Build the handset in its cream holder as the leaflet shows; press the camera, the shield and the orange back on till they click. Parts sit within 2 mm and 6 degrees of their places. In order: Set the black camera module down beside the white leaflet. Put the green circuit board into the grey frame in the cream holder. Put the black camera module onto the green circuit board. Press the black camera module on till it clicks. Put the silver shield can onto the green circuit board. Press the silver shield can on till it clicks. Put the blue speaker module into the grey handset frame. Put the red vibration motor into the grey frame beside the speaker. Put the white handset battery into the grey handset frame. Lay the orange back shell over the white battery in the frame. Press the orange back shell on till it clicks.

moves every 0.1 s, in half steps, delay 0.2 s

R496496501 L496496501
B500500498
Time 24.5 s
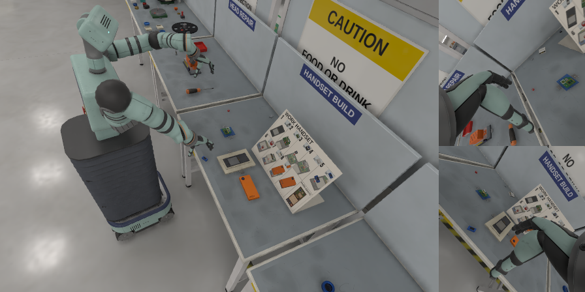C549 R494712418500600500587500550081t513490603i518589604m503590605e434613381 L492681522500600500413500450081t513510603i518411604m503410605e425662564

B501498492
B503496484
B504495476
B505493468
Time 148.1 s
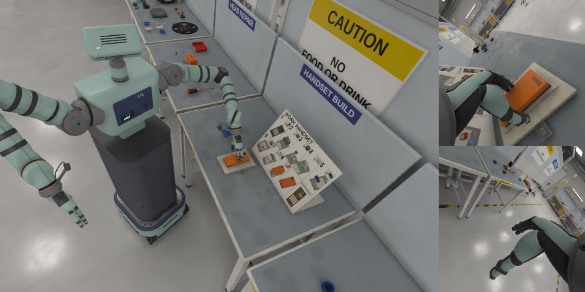C549 R390712340500600500574500433081t513490603i518589604m503590605e336613385 L539752451500600499462501592063t513498605i517423606m503423605e513691544

L499508502
L498510500
L499514502
L499518502m500499501
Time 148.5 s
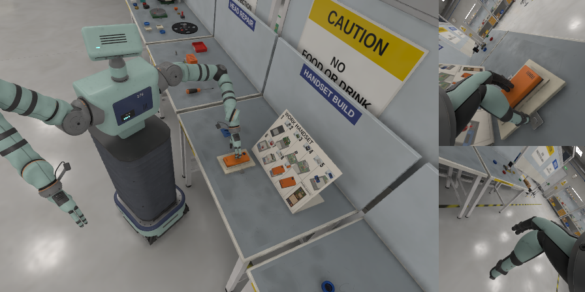C549 R390712340500600500574500433081t513490603i518589604m503590605e336613384 L538753453500600500462500592062t513498605i517423606m504423605e512691544

L500522502i501499500
L500526502
L500526502
Lm501498502
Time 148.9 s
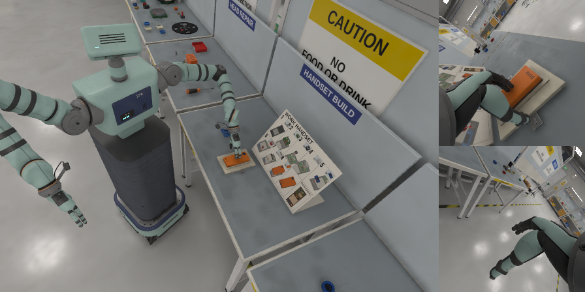C549 R390712340500600500574500433081t513490603i518589604m503590605e336613384 L538754453501600498462503592062t513498605i517423605m503423604e512693545

hold
hold
L500508502i501498500
L496488499507498504500
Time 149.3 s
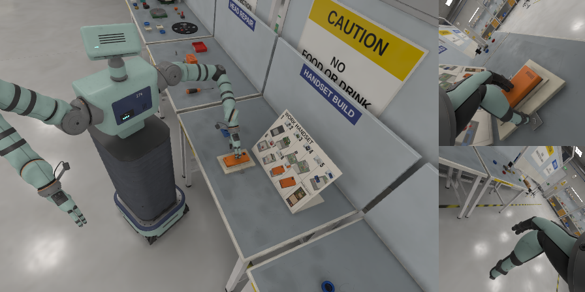C549 R390712340500600500574500433081t513490603i518589604m503590605e336613384 L538754454502600497461504592062t513498605i517423605m503423604e512693545

L477464481507490504500
L455442463505482503500i500501500
L429442449502474501500m500501499
L412452438500468500500
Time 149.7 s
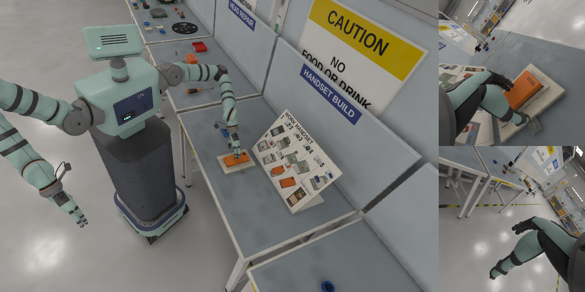C549 R391712339500600500574500433081t513490603i518589604m503590605e336613385 L535749451500600500457500590064t513498605i518422605m504421606e513691544

L409464433500468500500
L410472430500468500500
L420478436500472500500
L433482448500478500500
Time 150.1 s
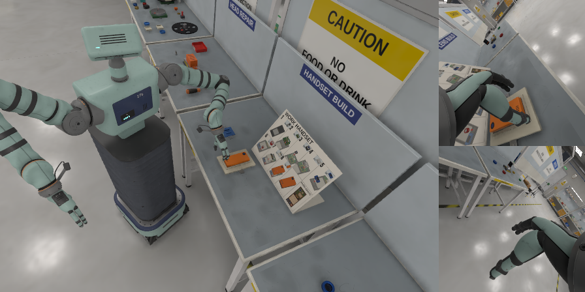C549 R390712340500600500574500433081t513490603i518589604m503590605e336613385 L513739435500600500435500576063t513498605i518423605m504422605e518703525

L449486465500486500500
L464490478500492500500
L481494490500496500500
L496498499500498500500
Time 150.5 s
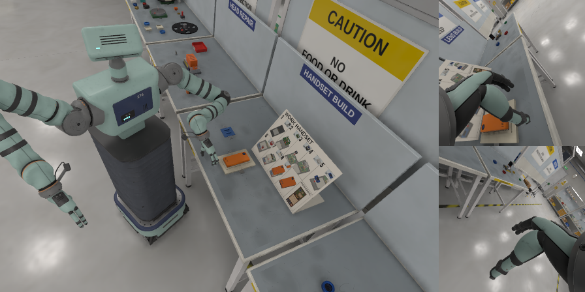C549 R390712339500600500574500433081t513490603i518589604m503590605e336613385 L503737426500600500427500568063t513498605i518423605m504422605e518709509

hold
hold
hold
hold
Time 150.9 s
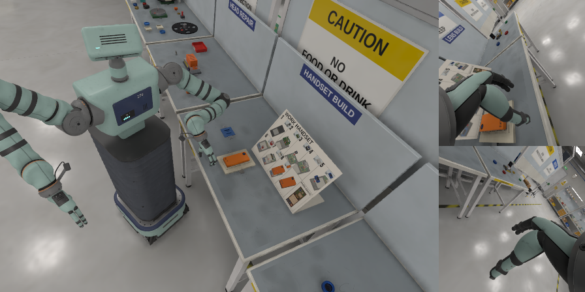C549 R390712339500600500574500433081t513490603i518589604m503590605e336613385 L501737425500600500426500567063t513498605i518423605m504422605e518710506

hold
L501498504
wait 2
L499498502
hold
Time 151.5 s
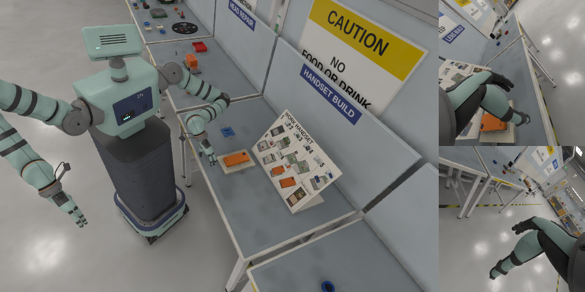C549 R390712339500600500574500433081t513490603i518589604m503590605e336613385 L502737425500600500426500567063t513498605i518423605m504422605e518710506

hold
hold
hold
hold
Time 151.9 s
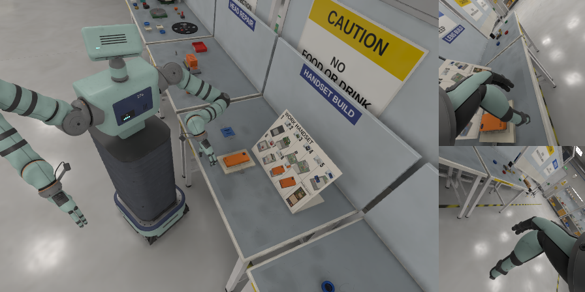C549 R390712339500600500574500433081t513490603i518589604m503590605e336613385 L501737425500600500426500567063t513498605i518423605m504422605e518710506

hold
hold
